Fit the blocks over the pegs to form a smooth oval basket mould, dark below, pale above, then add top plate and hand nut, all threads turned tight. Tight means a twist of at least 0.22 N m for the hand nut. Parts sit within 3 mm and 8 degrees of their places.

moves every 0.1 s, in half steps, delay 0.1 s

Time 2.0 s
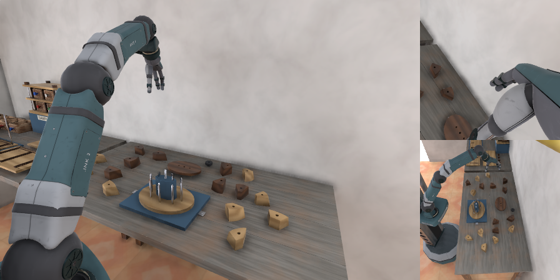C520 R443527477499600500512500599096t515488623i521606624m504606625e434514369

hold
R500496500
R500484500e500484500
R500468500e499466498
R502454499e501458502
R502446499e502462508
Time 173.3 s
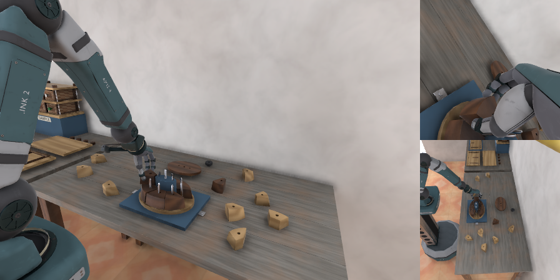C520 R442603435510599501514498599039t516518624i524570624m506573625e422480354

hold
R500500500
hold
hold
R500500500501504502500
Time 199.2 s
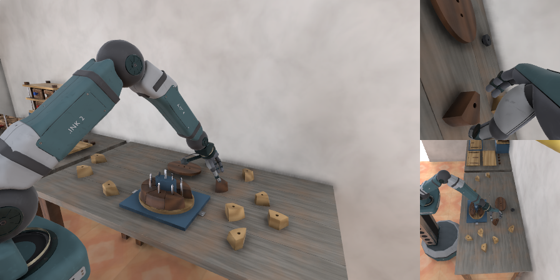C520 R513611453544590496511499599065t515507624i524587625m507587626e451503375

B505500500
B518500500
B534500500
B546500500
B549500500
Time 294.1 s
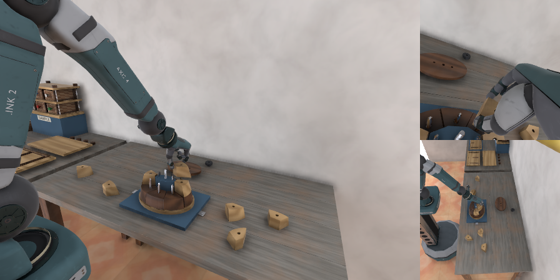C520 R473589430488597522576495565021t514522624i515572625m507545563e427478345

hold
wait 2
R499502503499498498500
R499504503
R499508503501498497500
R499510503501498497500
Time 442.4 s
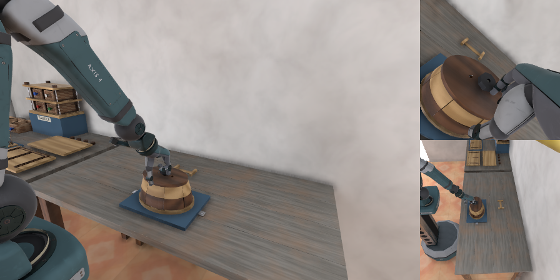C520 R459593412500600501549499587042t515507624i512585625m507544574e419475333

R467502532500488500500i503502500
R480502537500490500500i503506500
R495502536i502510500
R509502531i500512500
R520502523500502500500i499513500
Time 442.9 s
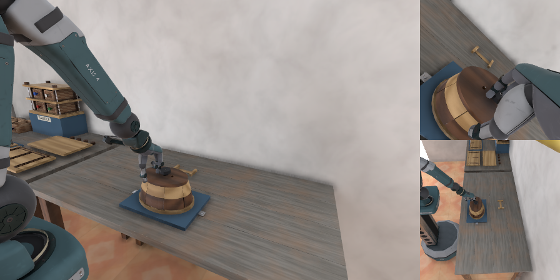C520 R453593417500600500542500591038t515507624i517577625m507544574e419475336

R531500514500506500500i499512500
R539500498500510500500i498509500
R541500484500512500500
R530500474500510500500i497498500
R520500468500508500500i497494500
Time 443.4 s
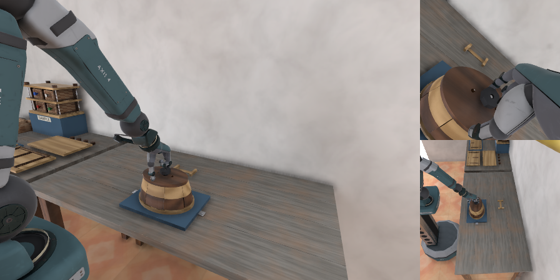C520 R460593420500600500547500588047t515507624i518595625m507544574e422476339

R506502468i497492500
R493500472i498490500
R479500479500498500500i499489500
R470500488500494500500i501490501
R463500503500490500500i502491501
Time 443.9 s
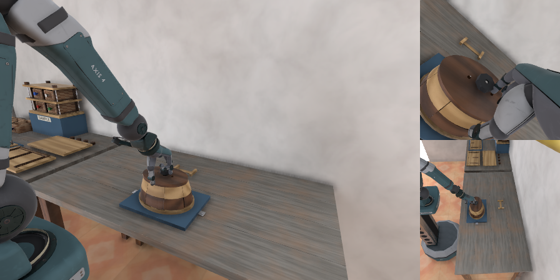C520 R460593412500600501550500587045t515507624i512590624m507544574e420475334

R461502519498488501500i502496501
R469502531498488501500i502501501
R482502536500490500500i502507501
R494502537500494500500i502510500
R507502532i501513500
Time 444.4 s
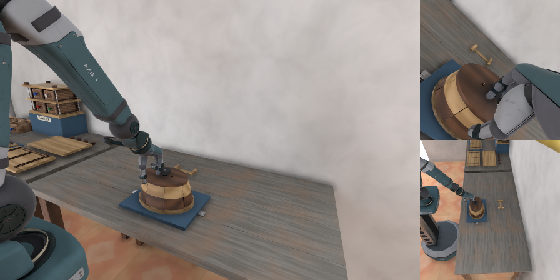C520 R453593416500600500543500590037t515507624i515575626m507544574e419475335

R522502522500502500500i499514499
R533500513500506500500i498513499
R538498499500510500500i498511499
R541500484500512500500
R532500475500510500500i497498500
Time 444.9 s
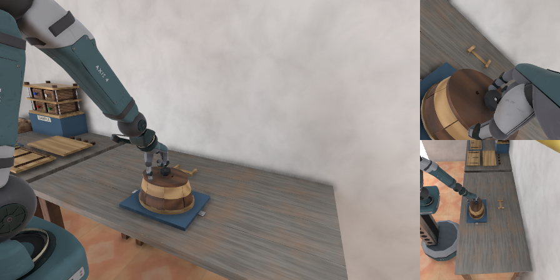C520 R457593420500600500545500589046t515507624i518594625m507544574e421476339

R521500470500508500500i497494501
R506500468500506500500i497491501
R494500470500502500500i498490501
R479500479500498500500i499490501
R472500489500494500500i501491501
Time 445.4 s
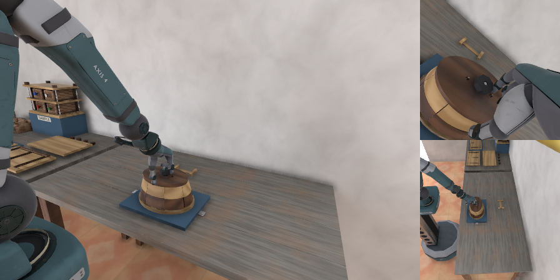C520 R461593413500600501551500586045t515507624i513592625m507544574e420475335

R478500495i503489501
R481500503i503491500
R487502506i503494500
hold
R494502505t500505500i503498500
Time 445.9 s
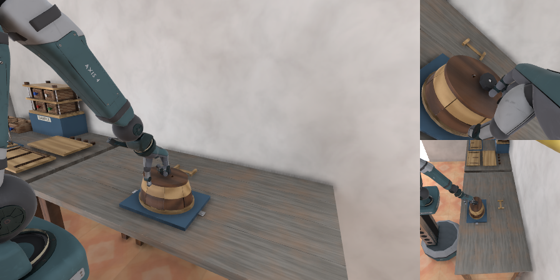C520 R458593411500600501549499587040t515507624i513580625m507544574e419475333

R503500496498500501500i501502500
R510500488500504500500t499500500
R518500491500504500500t500502500i500503500
R524498504499504498500
R529500523
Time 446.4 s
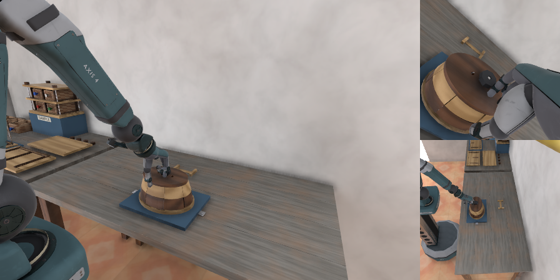C520 R459593410500600501551499586037t515510624i515580625m507544574e419475332

R528500538
R514500547500498500500
R500500549500492500500
R485500543498486496500
R479500535497478490500
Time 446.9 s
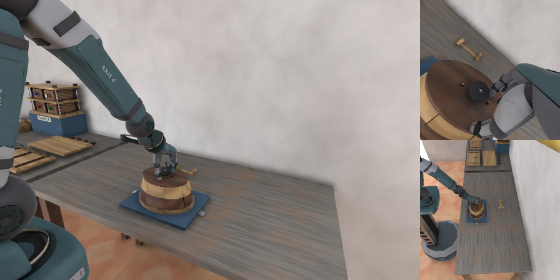C520 R464593420500600500549500587035t515512624i516581625m507544574e423476340

R482500522496468482500
R488502512493462477500
R495502507491466478500
R498502505494476483500
R499502503497488490500
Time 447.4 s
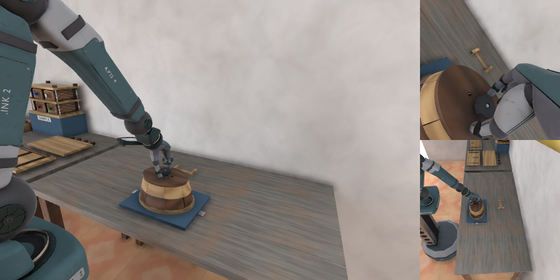C520 R461593425516599496524500597035t515512624i516581625m507544574e423477343

hold
R497500499500500500500
hold
R500500500
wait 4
Rt500505500i500495500
hold
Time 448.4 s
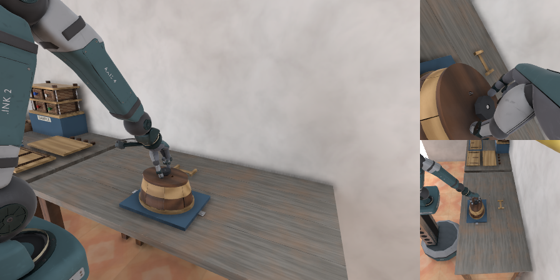C520 R461594425520598497518500598035t515512624i516581625m507544574e423477344

Rt500505500i500495500
Rt500504500i500496500
Rt500504500i500496500
Rt500504500i500496500
Rt500504500i500497500
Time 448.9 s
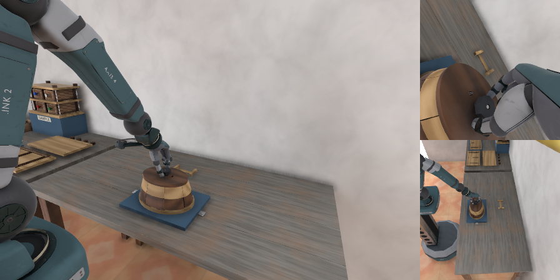C520 R461594425520598497518500598025t515519624i516574625m507544574e423477344

Rt500504500i500496500
Rt500504500i500501500
Rt499500500i500501500
Rt501511498i501489498m500500499
Rt502523493i503477494m500500497
Rt503531489i504469489
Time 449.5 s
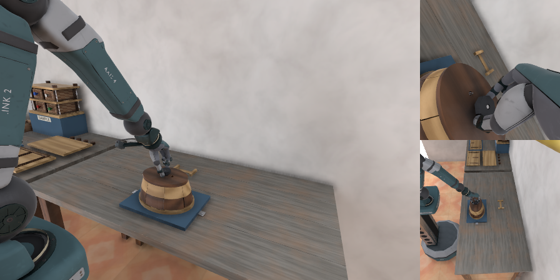C520 R461594425520598497518500598019t515524624i516571625m507544573e423477344

Rm500500497
Rt503531489i504470489m500500497
Rm500500497
Rm500500497
hold
Rm500500497
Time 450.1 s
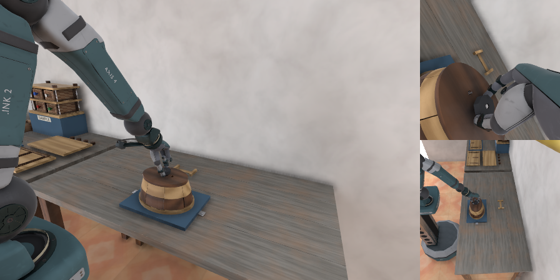C520 R462593425520598497518499598017t515525624i521570625m507544567e423477343

R500500500499502503500
R500500500500506504500t505532488m500500497
R500500500500512509500
R503500501503520514500
R503500501504524518500t507531488i498470488m500501499
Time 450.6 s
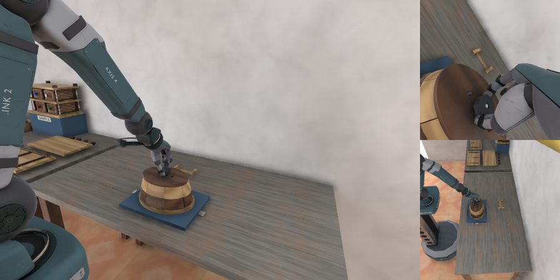C520 R462593425515599496525500597017t514525624i522569625m507544564e423477344

R503500501505528520500
R504500500507528519500
R505498497509528518500t509532489i504471490
R505498497509528518500
R507498496511530517500
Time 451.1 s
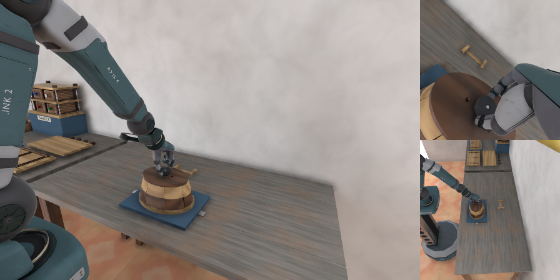C520 R461594425498600501548500588018t513524624i514569625m507545563e424477344

R506500495511530517500
R506500495512530516500
R506500495512528516500
R506500495513528513500
R506500495512524512500
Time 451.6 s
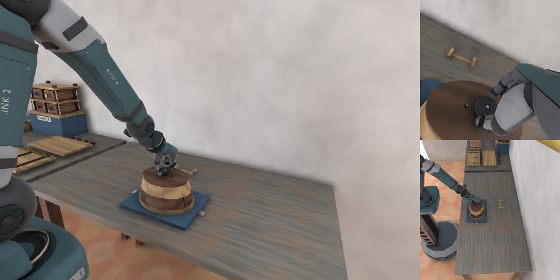C520 R461594425485598514569500572018t512524624i514570625m507545563e424477343

R505500493509518509500t512532488
R504500496505512506500
R504500496
hold
hold
R504500496504506503500
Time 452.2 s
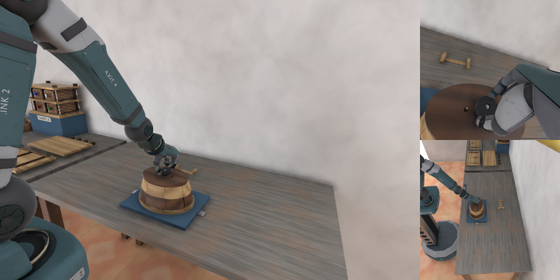C520 R461594425481596522576500565018t511525624i515570625m507545563e424477342

R504500496504510504500
R504500496511516508500
R505502493517522512500
R507502492520526513500
R507502492520524513500t514531489i505470489
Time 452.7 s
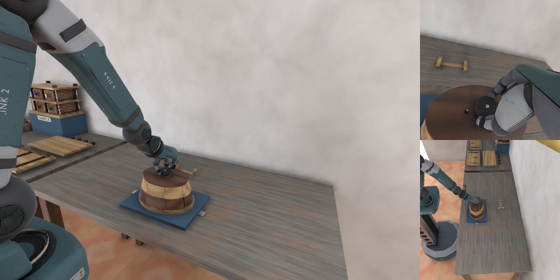C520 R461593425479593531582499557017t511525624i515571625m507545563e424477342

R505502493514520511500
R505502493511514508500
R504500496506508504500
R505500497
Rt515531489i502469488
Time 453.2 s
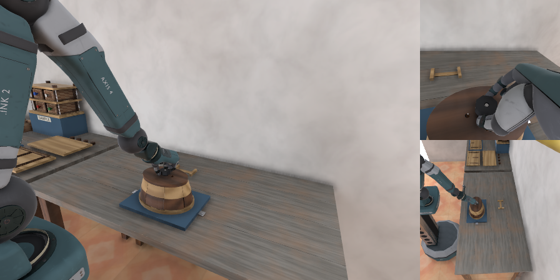C520 R461594425477587544589500545017t511526624i518571626m507545563e424477342

hold
Rt512524493i501476492
Rt504508498i501491498
Rt500499500i502501500
Rt500497500i501503500
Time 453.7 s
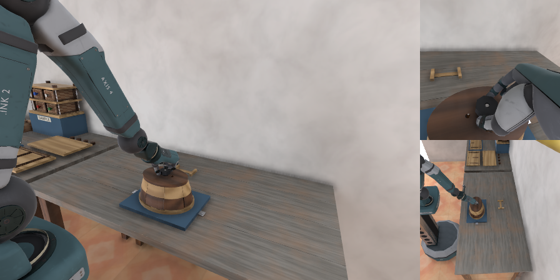C520 R461594425477587544589500545018t511525623i516572626m507545563e424477343

Rt500495500i501505500
Rt503489500i500509500m500499505
Rt504490501i499506500m500498507
Rt503494501i498502500m500499509
Rt502499501
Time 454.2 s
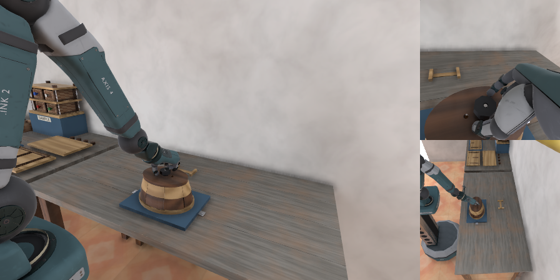C520 R462594425478587545590500545033t514514624i517580626m507543568e425477342

Rt501501500m499501504
hold
hold
R500494500t500490500i500510500m500500501
R500486500
R500474500498496496500
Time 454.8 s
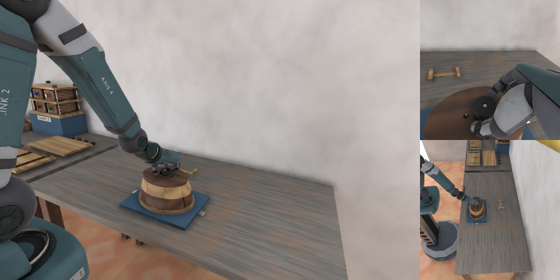C520 R462593425478587545590500544035t515512625i515581626m506544574e424477342

R500464500495492494500
R499458503488484488500
R498454505481476485500
R498454505477468480500
R498452505475462477500
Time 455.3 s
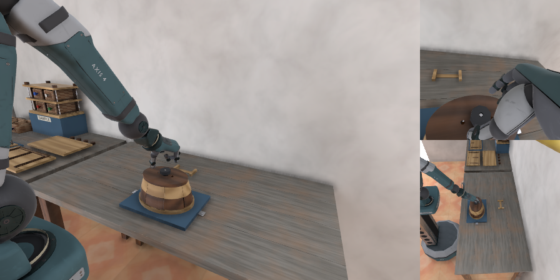C520 R462584425480592535584497555048t515504624i515589626m506544574e420475334

R498454505474458475500
R496456506475458477500
R496460504479462479500
R497466504480466483500
R497474504485474487500
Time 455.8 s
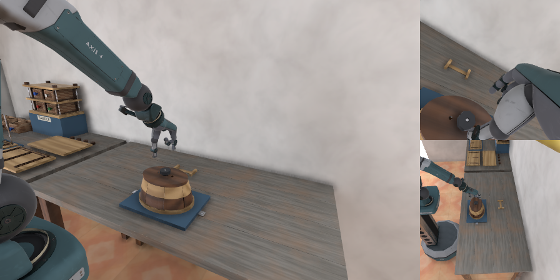C520 R462572425494599508558497581048t515504624i515589626m506544574e417474329

R497484504491484491500
R498492501
R500498500499498498500
R500500500
hold
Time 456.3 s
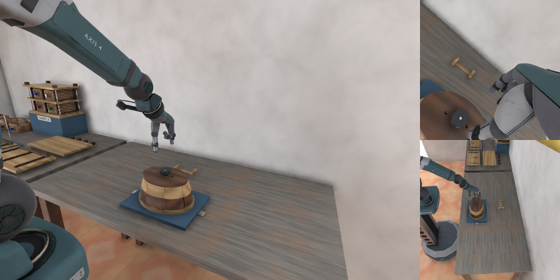C520 R462568425500600500546500589048t515504624i515589626m506544574e416474328

hold
hold
hold
hold
hold
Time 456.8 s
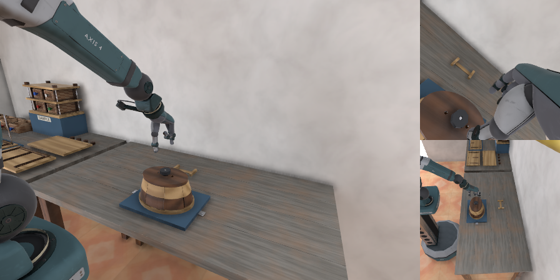C520 R462569425500600500546500589048t515504624i515589626m506544574e416474328

hold
hold
hold
hold
hold
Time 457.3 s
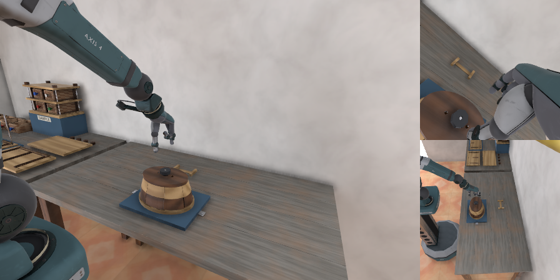C520 R462569425500600500546500589048t515504624i515589626m506544574e416474328

done
